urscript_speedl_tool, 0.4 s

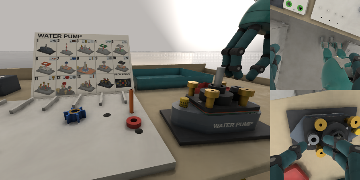R 257 46 271, -13 99 -2, -99 -13 -10, 29, tips 0 -23 146, 12 23 147, -12 23 147. L -355 -215 -18, 0 100 0, 88 0 48, 126, tips 0 75 145, 12 -74 147, -12 -74 147. Base. Head -29 18. Camera 182, 0 31 95, 100 0 0

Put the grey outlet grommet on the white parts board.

speedl(in_tool([-0.001, -0.002, 0.012, -0.01, 0.01, 0.00]), a=5) # right
rq_move(196) # right
set_thumb([0.000, 0.000, 0.000]) # right
set_index([0.000, 0.000, 0.000]) # right
set_middle([0.000, 0.000, 0.000]) # right
speedl(in_tool([0.000, 0.000, 0.000, 0.00, 0.00, 0.00]), a=5) # left
rq_move(0) # left
set_thumb([0.000, 0.000, 0.000]) # left
set_index([0.000, 0.000, 0.000]) # left
set_middle([0.000, 0.000, 0.000]) # left
set_base([0.000, 0.000, 0.000])
set_head([0.00, 0.00])
